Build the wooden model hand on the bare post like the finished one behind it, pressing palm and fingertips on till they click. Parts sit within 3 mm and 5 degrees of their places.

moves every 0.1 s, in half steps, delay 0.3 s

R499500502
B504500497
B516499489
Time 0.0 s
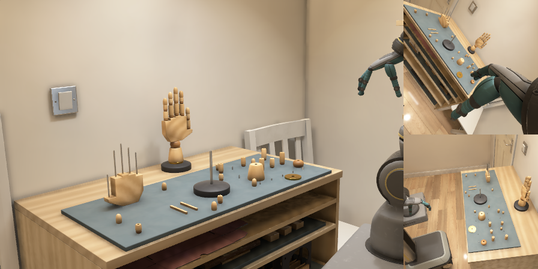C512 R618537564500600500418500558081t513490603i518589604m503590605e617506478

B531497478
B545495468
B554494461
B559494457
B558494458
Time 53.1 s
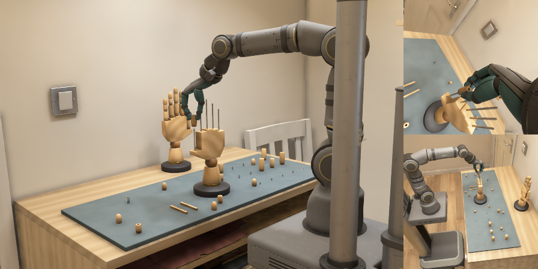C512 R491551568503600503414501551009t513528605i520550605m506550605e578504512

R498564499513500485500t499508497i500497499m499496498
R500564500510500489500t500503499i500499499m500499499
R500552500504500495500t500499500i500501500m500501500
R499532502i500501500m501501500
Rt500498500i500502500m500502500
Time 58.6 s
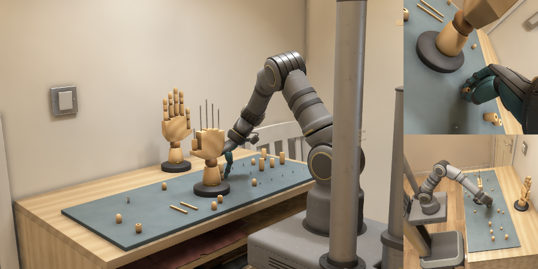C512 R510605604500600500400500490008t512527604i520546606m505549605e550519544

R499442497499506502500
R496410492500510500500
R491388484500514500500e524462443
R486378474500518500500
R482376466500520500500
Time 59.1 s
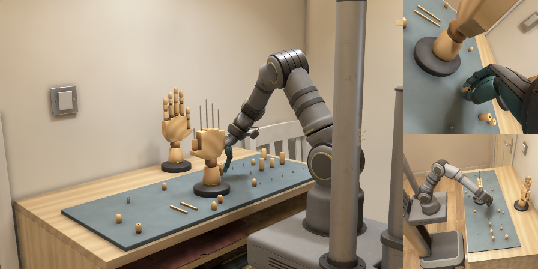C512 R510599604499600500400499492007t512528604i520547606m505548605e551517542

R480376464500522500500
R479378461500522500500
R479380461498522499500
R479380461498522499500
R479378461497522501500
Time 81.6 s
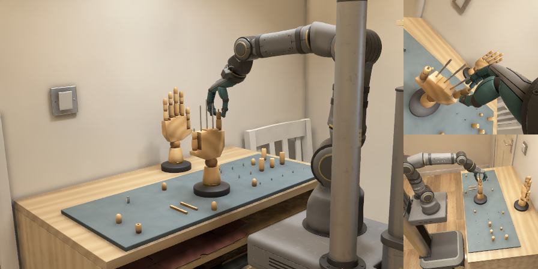C512 R508552584497600500434498575028t512519605i520559606m505559606e584505511

R560476573500484500500
R570518587499480497500
R568554586501480498500
R562582578501480498500
R562592574501480498500
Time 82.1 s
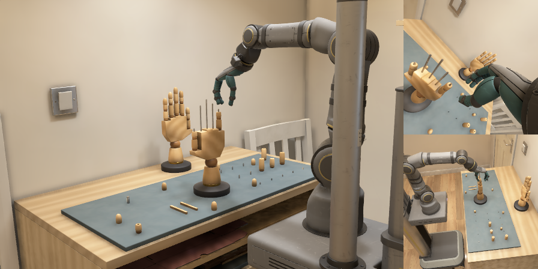C512 R515544593497600500429498571031t513518605i520561606m505561606e583505512

R559596570501480498500
R559598570503480499500
R556598572503480499500
R556598572503480499500
R556596572501480498500
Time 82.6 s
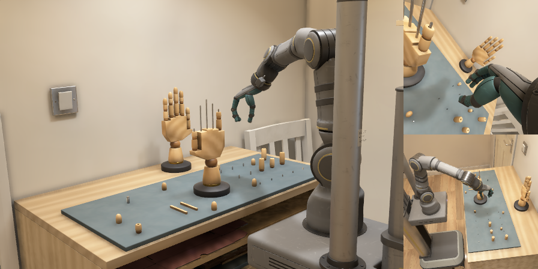C512 R530563610499600499419500559031t513518605i520561606m505561606e570505520

R554594565501480498500
R540584549501484498500
R524568529502490501500
R511542512
R503518503502498501500
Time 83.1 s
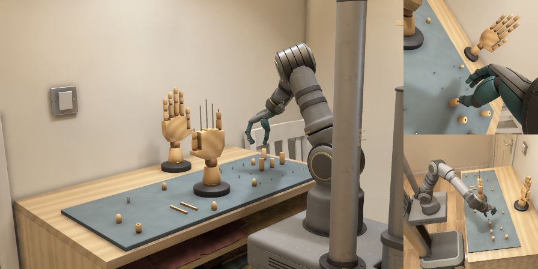C512 R543585625500600499411500545031t513518605i520561606m505561606e556515541

hold
hold
hold
hold
R500498500
hold
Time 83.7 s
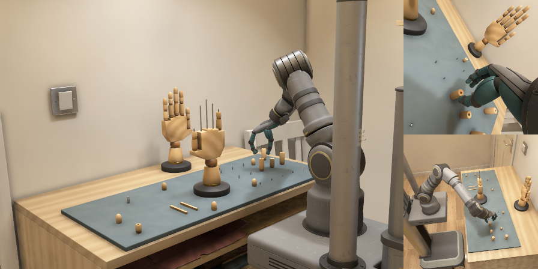C512 R545593628500600500409500542031t513518605i520561606m505561606e556519548

R500498500
R500498500
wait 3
R500516500
R502532501t500504500i500495500m500496500
R502542501t500506500i500493500m500494500
R500536500t500506500i500493500
R500524500t500505500i500493500m500494500
Rt500505500i500493500m500494500
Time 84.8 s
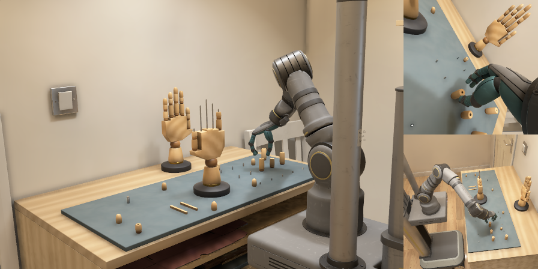C512 R545595628500600500409500542030t513518605i520560606m505561606e555520548

Rt500505500i500493500m500494500
Rt500505499i500493499m500494499
Rt500504499i500497499m500498499
Rt500508497i499496498m500497498
Rt501513496i498495498m500495497
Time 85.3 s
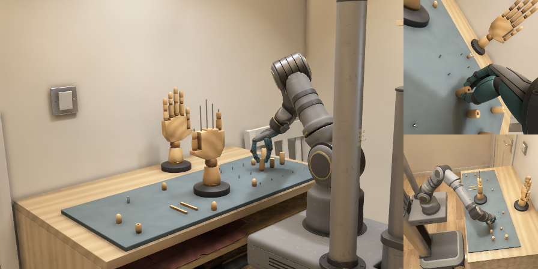C512 R545600628500600500409500542013t513525605i520550606m505552606e555521550

Rt501512496
Ri499494498
hold
Rt501510497
R498496499
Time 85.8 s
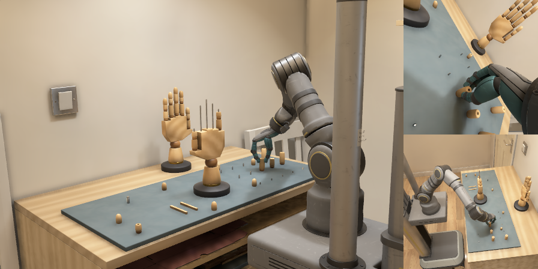C512 R545600628500600500409500542011t513527604i520549606m505551605e555521550

R496474499e493494489
R494448494500502500500
R483420482500506500500
R473404468500510500500
R462398456498512499500
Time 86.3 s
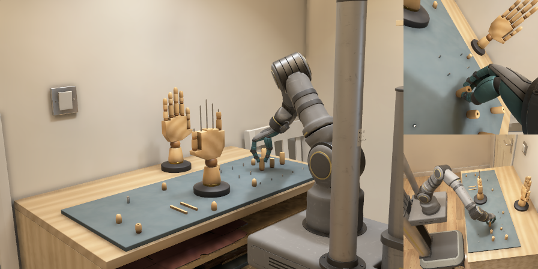C512 R545599628500600500409500542010t513527604i521549606m505551605e555521549

R456398449498514499500
R453402446498514499500
R453402446500514500500
R453402446500512500500
R453400446499512502500
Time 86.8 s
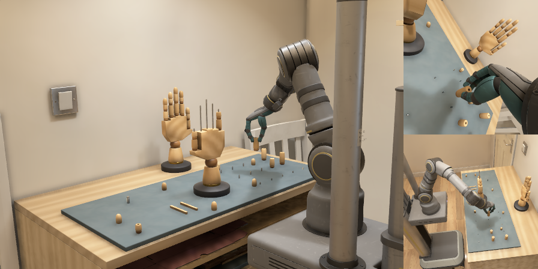C512 R538578620500600500413500549010t513527604i521549606m506551605e558511535

R452400448499514502500
R452400448499514502500
R452402448500514500500
R453402446498514499500
R453402446498514499500t502510497
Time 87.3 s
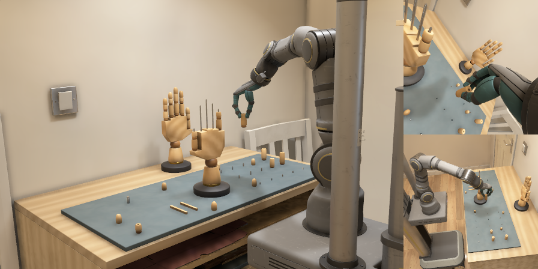C512 R527555608500600500418500558010t513527604i521549606m506551605e571505520

R451404445497514501500
R446412440499514502500
R440426433499514502500
R433454425500514500500
R429484421500514500500
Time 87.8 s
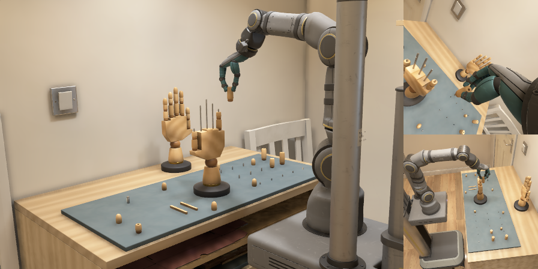C512 R516533595500600500425500566010t513527604i521549606m505551605e578504515

R443512437500510500500
R463526458499506502500
R483524482
hold
R499504502498500499500
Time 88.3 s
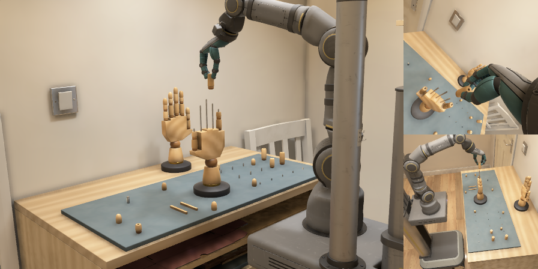C512 R502524579499600500433499574010t513527604i521549606m505551605e578504514

hold
hold
R499510504
R499520504497500501500
R499526504
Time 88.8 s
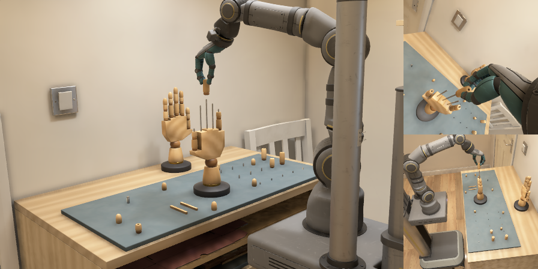C512 R500527576499600500434500575010t513527604i521549606m505551605e579504513

R499528502i498493497
R499544502
R499564502
R501578503
R501582503t501508498i499495499m500497499
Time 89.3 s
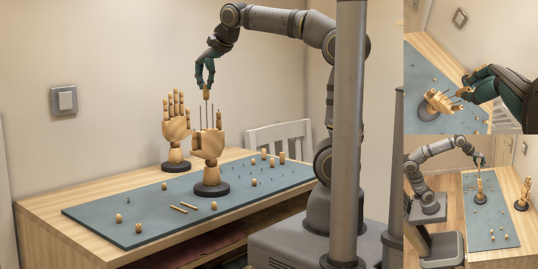C512 R500532576499600499434500575010t513527604i521549606m505551605e580504513

R502572501t500503500i500498500m500499500e511502504
R500556500t500499500i500501500m500501500
R500532500t500499500m500501500
Rt500498499i500502499m500502499
Rt500498500i500502500m500502500
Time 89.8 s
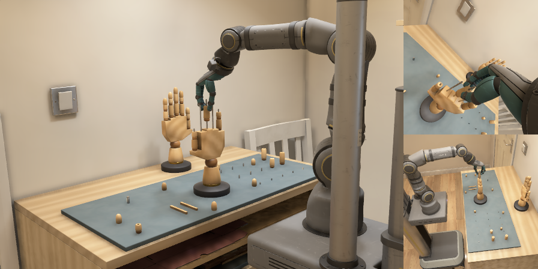C512 R500547577499600499434500575011t513526605i521549606m506551605e582505512

Rt500494500i500507500m500506500
Rt500493500i499511500m500508500
Ri499509500m500506500
Ri499505500
hold
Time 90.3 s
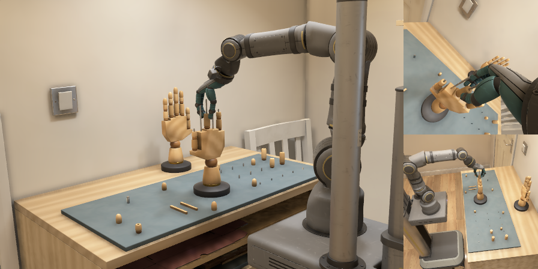C512 R500552576499600499434500575018t513523604i521553606m506555605e583505513

R499482502
R499456502
R507428511
R520410523500502500500
R542422546501506498500
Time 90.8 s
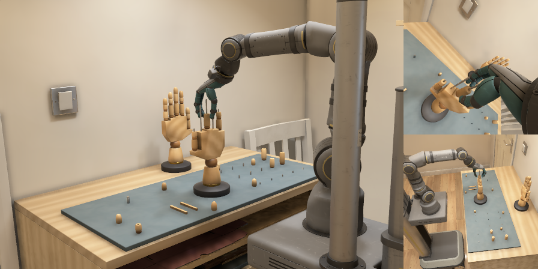C512 R500551576499600499434500575031t513518604i520561606m506561605e583505513

R563452570501510498500
R580490588501512498500
R586514594500512500500
R583536591500512500500
R579554586500512500500
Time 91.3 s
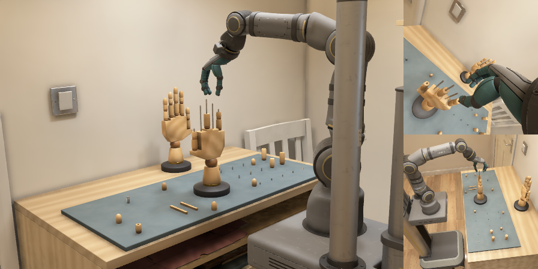C512 R506535583499600499436500577031t513518604i520561606m506561605e581505513

R574568580501514498500
R571576577503514499500
R569578576503512499500
R571578579502512501500
R571578579500512500500
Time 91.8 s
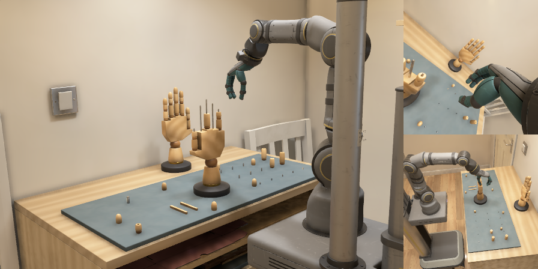C512 R525543603499600499444501583031t513518604i520561606m506561605e579505515

R571578577501512498500
R569578576501512498500
R569578576503512499500
R569578576502512501500e453536577
R571578577502512501500e466542583
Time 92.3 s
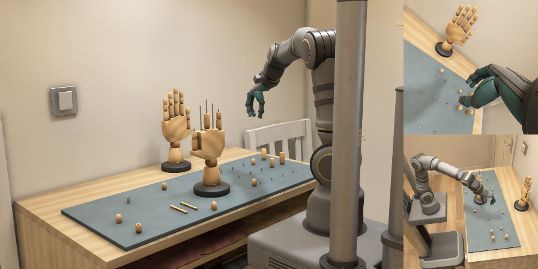C512 R541561621499600499452501588031t513518604i520561606m506561605e567506523

R569578576500512500500
R567578575501512498500
R556574561503512499500
R535566539502508501500
R517546518502506501500
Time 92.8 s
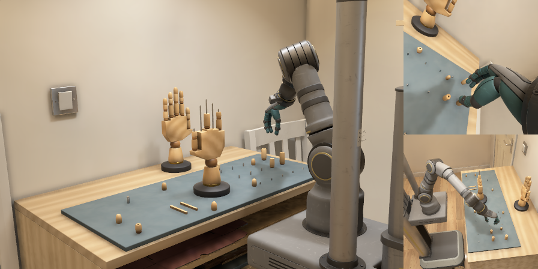C512 R557579638500600499460501592031t513518604i520561606m506561605e557514540

R506524506
hold
hold
hold
R499514502
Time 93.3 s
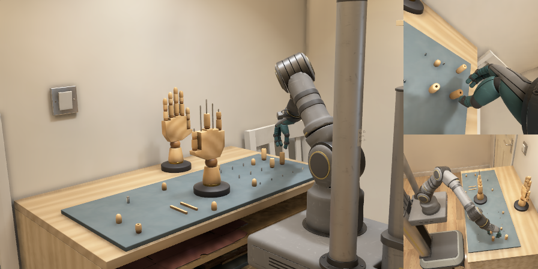C512 R565592647500600500466500594031t513518604i520561606m506561605e558521551

R499530502t500502500i500497500m500497500
R500540500t500504500i500494500m500495500
R498536499t500504500m500495500
R498522499t500504500i500494500m500495500
Rt500503500i500494500m500495500
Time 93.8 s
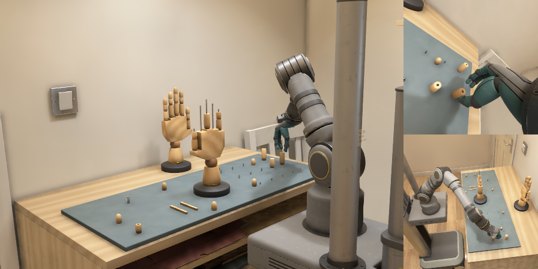C512 R565596647500600500466500594029t513518604i520560606m506560605e558522552

Rt500503500i500494500m500495500
Rt500504501i500494500m500494500
Ri500494500m500494500
Rt499499500m500499500
Rt500504498i500497498m500498498
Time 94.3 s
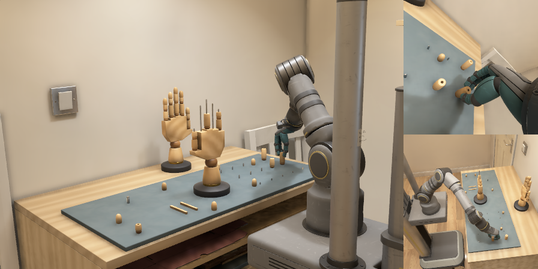C512 R565600647500600500466500594015t513523604i520551606m506552606e558523553

Rt500509497i499497498m499497498
Rt501513496i499496498m499495498
hold
Ri499495498m500495498
R500494500500498500500i499494498
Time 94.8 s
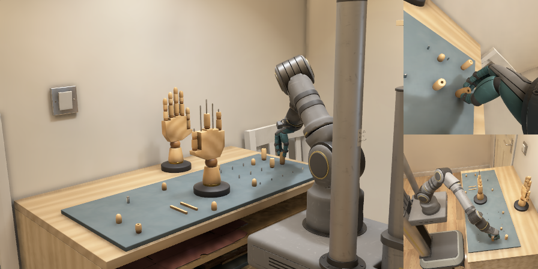C512 R565600647500600500466500594012t513524604i520548605m505550605e558523553

R499472497500496500500
R496444494500494500500
R484412484500492500500
R472396471500488500500
R460392457500484500500
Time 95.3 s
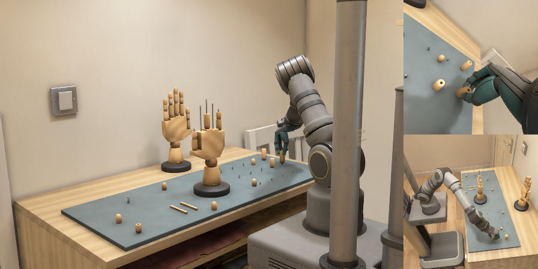C512 R565595646500600500464500593011t513526604i521548605m505550605e558522552

R451398445500482500500
R443402439498482499500e506462432
R439404437498482499500e510466432
R437406437497482501500e518470434
R439408435499482502500
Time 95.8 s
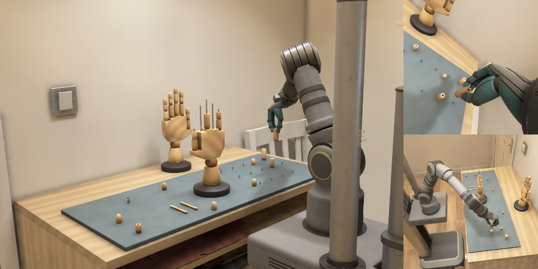C512 R557574638500600501455499589010t513526604i521548605m505550605e559514541

R439408435499482502500
R439408435500482500500
R439406437498482499500
R439406437498482499500
R438410435498482499500
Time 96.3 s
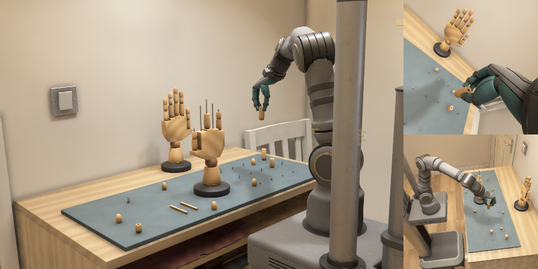C512 R543553623500600501443499582010t513526604i521548605m505550605e565507526

R434414432499480502500
R430426426499480502500
R425436422499480502500
R419454416498480499500
R414468412498480499500t502510498i498494498m500494498
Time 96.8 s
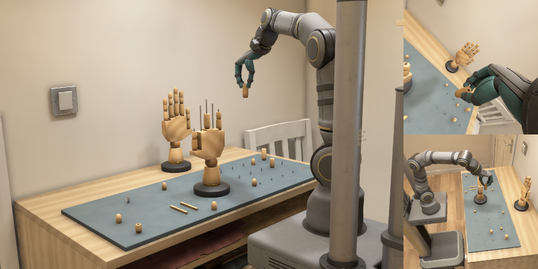C512 R528532608500600500431500573010t513526604i521548605m505550605e572505519

R412486409498480499500
R412496409499482502500
R412506409499482502500
R419514414499482502500
R441530438500486500500
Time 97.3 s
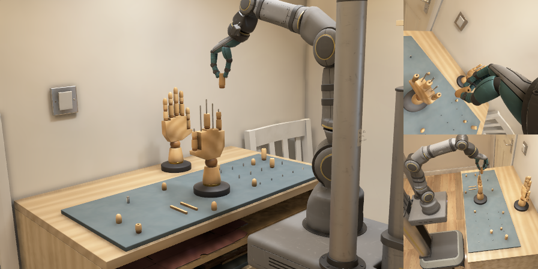C512 R509524588500600500421500561011t514525604i520548605m505549606e575504516

R467540466500490500500
R489532490
hold
R499504502
hold
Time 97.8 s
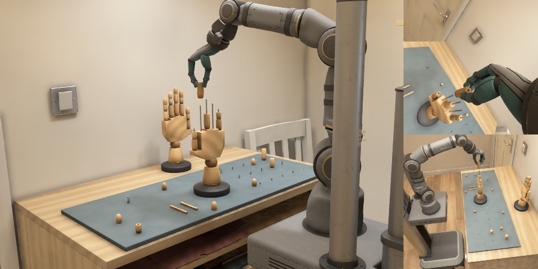C512 R495529573500600500415500552011t514525605i520548605m505549606e577504514

hold
hold
hold
R501500504
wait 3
R499508502501500496500
R499516504502500494500t500511497
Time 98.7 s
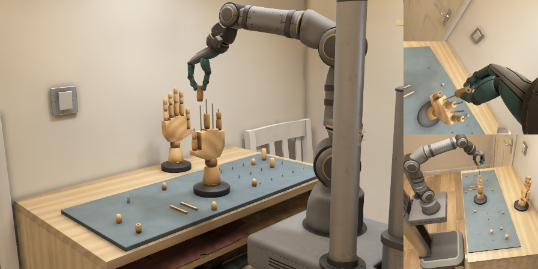C512 R495531573499600500414500552011t514525605i520548605m505549606e578504514

R499522504502500494500
R499526502
R500538500
R500554500
R499568502
